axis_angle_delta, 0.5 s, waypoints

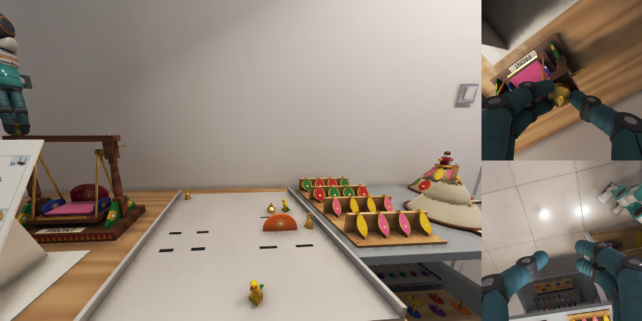R 363 -407 328, 1 1 -100, -65 76 0, 29, tips 0 -24 145, 12 23 146, -12 23 147. L 53 775 287, 0 0 -100, -22 98 0, 16, tips 0 17 144, 12 -16 146, -12 -16 146. Base. Head 46 11. Camera 173 67 285, 68 70 -20, 72 -70 0

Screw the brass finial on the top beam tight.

right position: 0.0 0.0 0.0; gripper: 3.0; thumb: 0.0 0.0 0.0; index: 0.0 0.0 0.0; middle: 0.0 0.0 0.0
left position: 0.2 -0.1 0.0; rotation: 0.00 0.00 -1.00 67.9; gripper: 0.1; thumb: 0.0 -1.9 -0.8; index: 0.0 1.5 -0.6; middle: 0.0 1.6 -0.6
base: 0.0 0.0 0.0
head: -0.2 0.0
